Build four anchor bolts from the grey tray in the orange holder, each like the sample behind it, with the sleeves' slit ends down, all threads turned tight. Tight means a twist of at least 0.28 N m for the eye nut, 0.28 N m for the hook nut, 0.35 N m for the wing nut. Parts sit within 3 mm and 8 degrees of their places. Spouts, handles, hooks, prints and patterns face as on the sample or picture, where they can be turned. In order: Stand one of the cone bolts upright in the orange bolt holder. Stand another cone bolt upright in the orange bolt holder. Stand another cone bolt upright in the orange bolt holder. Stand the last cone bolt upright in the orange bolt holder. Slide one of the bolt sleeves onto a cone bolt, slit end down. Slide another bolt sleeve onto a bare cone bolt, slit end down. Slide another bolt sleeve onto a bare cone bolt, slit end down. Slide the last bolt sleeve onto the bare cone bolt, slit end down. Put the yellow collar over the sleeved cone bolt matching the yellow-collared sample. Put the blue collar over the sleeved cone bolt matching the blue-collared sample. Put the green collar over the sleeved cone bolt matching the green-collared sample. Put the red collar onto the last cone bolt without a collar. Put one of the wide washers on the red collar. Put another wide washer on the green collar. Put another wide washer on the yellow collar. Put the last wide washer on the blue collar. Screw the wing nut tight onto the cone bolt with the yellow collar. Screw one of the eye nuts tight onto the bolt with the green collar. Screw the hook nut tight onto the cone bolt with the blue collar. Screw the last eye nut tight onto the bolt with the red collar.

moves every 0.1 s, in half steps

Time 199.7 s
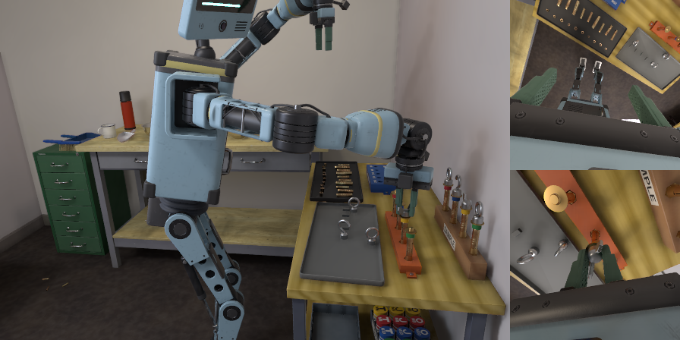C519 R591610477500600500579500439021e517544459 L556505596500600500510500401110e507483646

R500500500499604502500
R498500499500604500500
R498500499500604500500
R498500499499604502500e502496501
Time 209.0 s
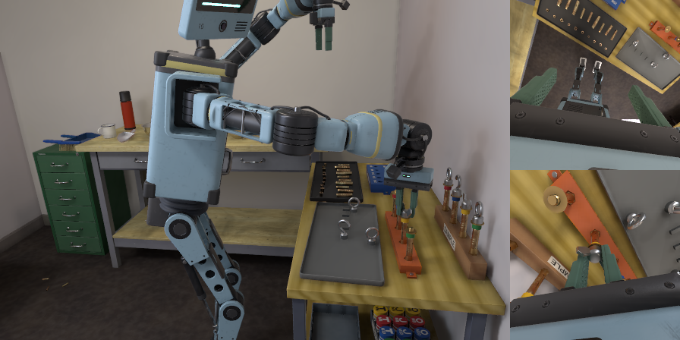C519 R591610477500600499416501555021e517545459 L556505596500600500510500401110e507483646

hold
R499500502500524500500
R499500502500548500500
R500500500502556501500e502496501
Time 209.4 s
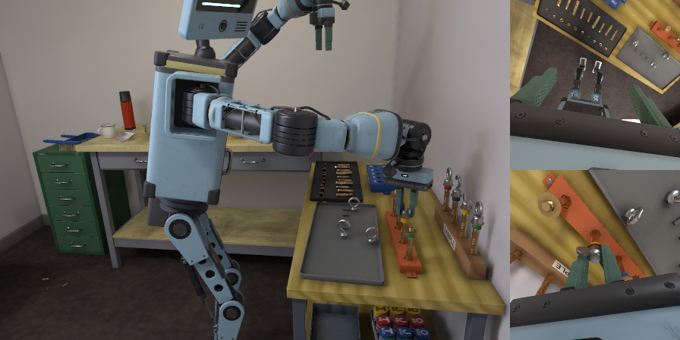C519 R591610477500600499427501568021e517546459 L556505596500600500510500401110e507483646

R500500500502554501500
R499500502502534501500
R499500502500512500500
hold
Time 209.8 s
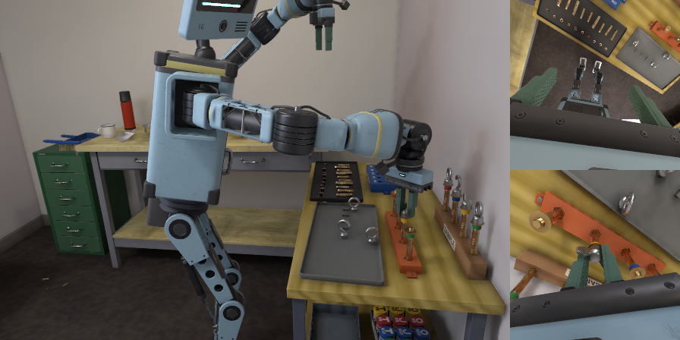C519 R591610477500600499447501585021e517545459 L556505596500600500510500401110e507483646

hold
R500500500502500501540
R500500500502500501540
R499500502502500501540
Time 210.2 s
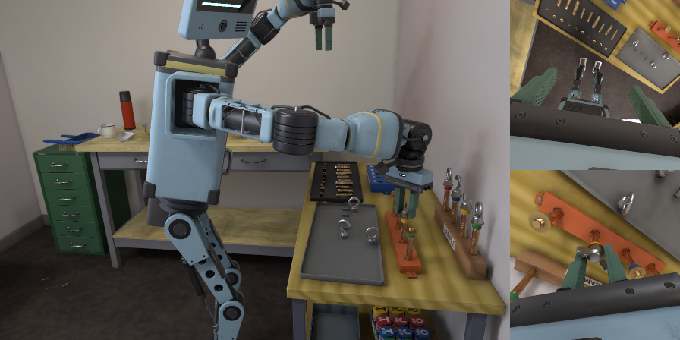C519 R591610477500600499447500585035e517545459 L556505596500600500510500401110e507483646

R500500500500500500535
hold
hold
R500500500500496500500
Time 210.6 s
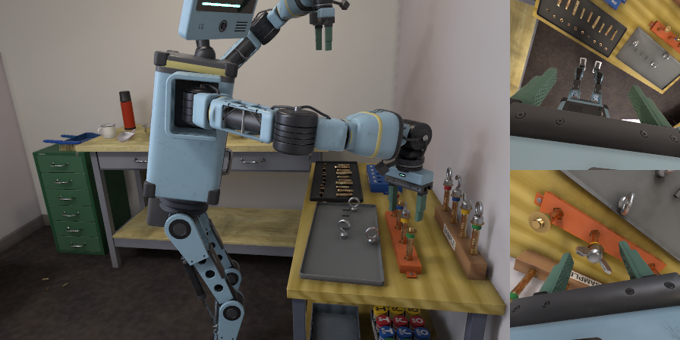C519 R591610477500600499447500585070e517545459 L556505596500600500510500401110e507483646

R500500500500476500500
R500500500500452500500
R500500500500426500500
R500500500502406501500e500496500
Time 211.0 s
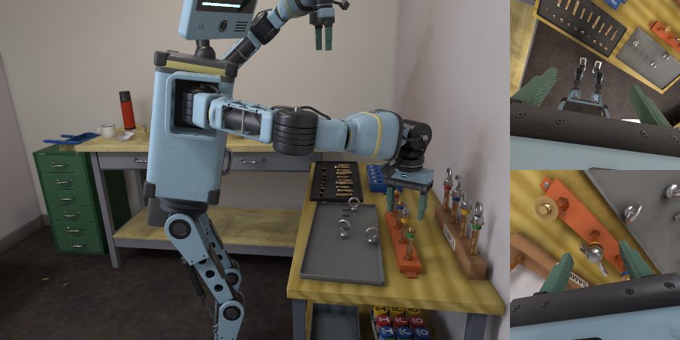C519 R591610477500600499422500562070e517546459 L556505596500600500510500401110e507483646

R500500500502398501500
R500498500500394500500
R500500500500396500500
R500500500500396500500e500496500
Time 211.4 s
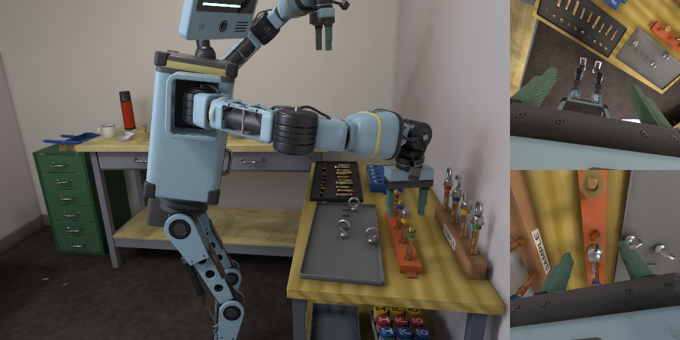C519 R591610477500600499400500491070e517545459 L556505596500600500510500401110e507483646

R500500500502394501500
R500500500503394500500
R500502500500396500500
R500500500500396500500e500494500
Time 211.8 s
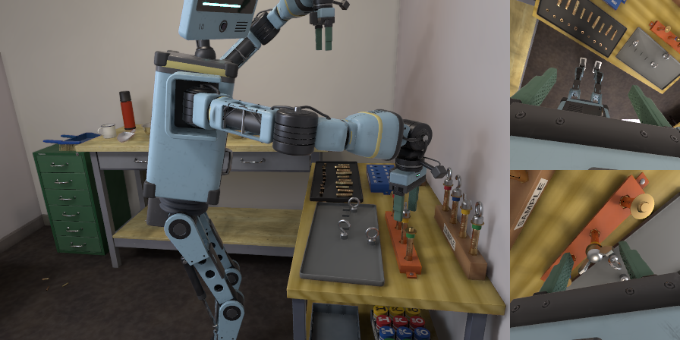C519 R591610477500600500435500424070e517545459 L556505596500600500510500401110e507483646

R500500500500394500500
R500500500500396500500
R500500500500396500500
R500500500502400501500
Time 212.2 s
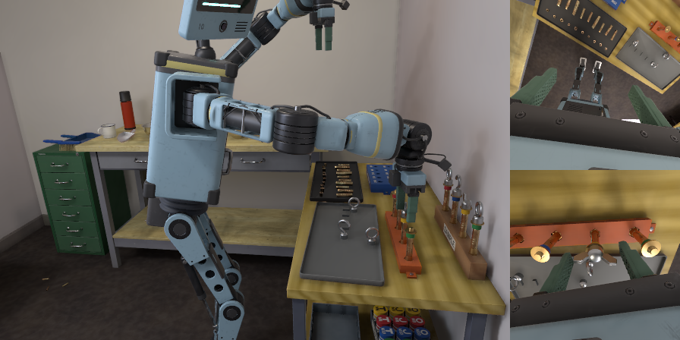C519 R591610477500600499507499400070e517545459 L556505596500600500510500401110e507483646

R500500500502414501500e502494501
R500500500500436500500
R500498500500464500500
hold
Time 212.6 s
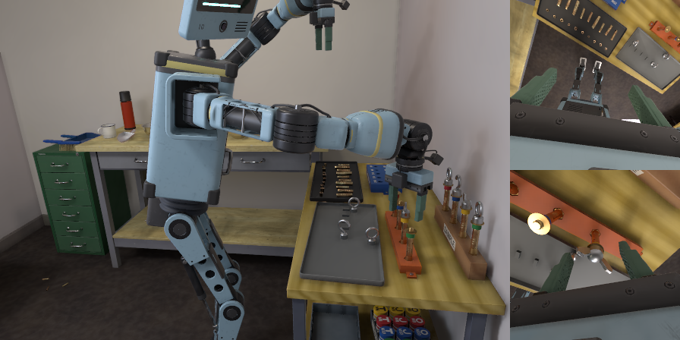C519 R591610477500600500553500415070e517544459 L556505596500600500510500401110e507483646

hold
hold
R500500500500500500460
R500500500500500500460
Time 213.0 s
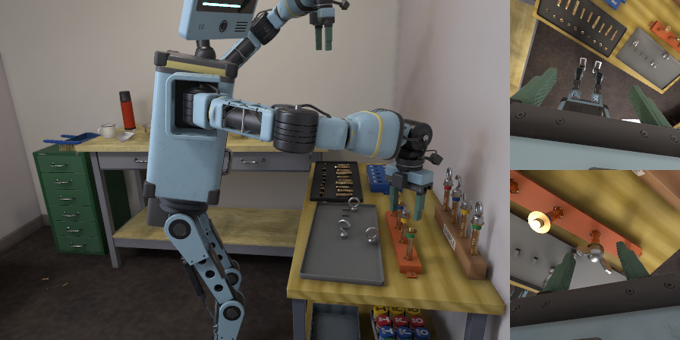C519 R591610477499600500553500415056e518544459 L556505596500600500510500401110e507483646

R500500500500500500460
R500500500500500500460
R500500500500500500465
hold
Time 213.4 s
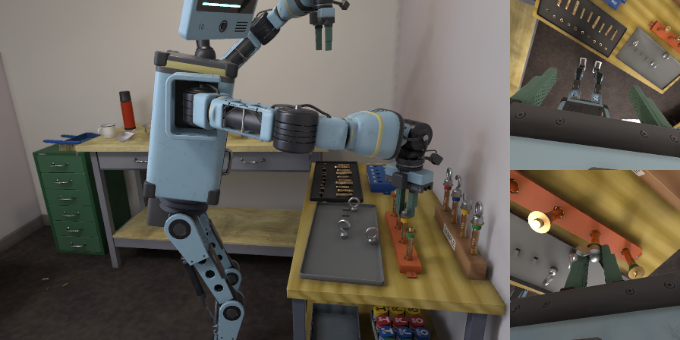C519 R591610477499600500553500415021e518544459 L556505596500600500510500401110e507483646

hold
hold
R500500500500506500500
R500500500500516500500
R500500500500516500500
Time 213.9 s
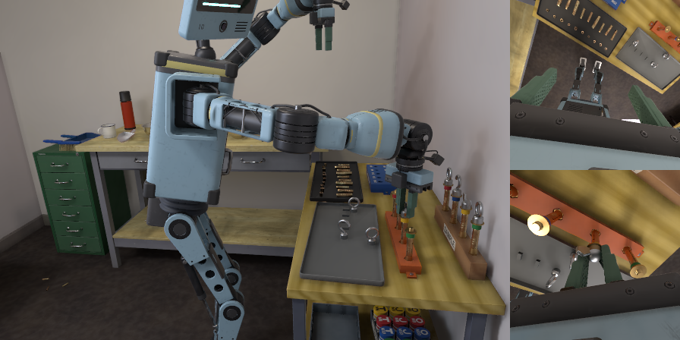C519 R591610477499600500547500412021e517545459 L556505596500600500510500401110e507483646

hold
hold
R500500500498530499500
R500500500498560499500
